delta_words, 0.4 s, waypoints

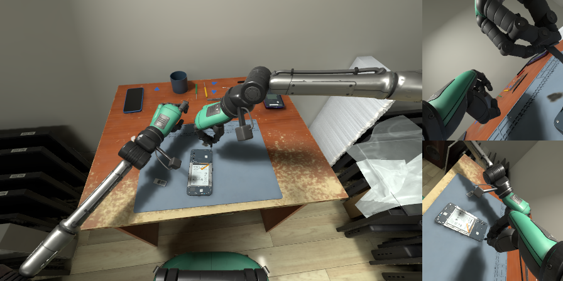R -1 412 312, 7 99 8, -99 6 14, 0, tips 13 38 125, 21 48 122, 4 54 123, -9 33 67, -19 34 62. L -93 434 435, 26 63 73, -38 76 -52, 10, tips 17 -29 107, 18 -65 108, 6 -43 74, -10 -40 66, -21 -40 60. Base. Head 0 44. Camera 1258, 0 80 60, 100 0 0

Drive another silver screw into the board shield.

R left 1 tipnear 1 cw 17 open 1t498508497i500499500m501495498r500500500l501500500 L close 1t500500500i500501500m500500500r500500499l500500500 B500500500 E500500
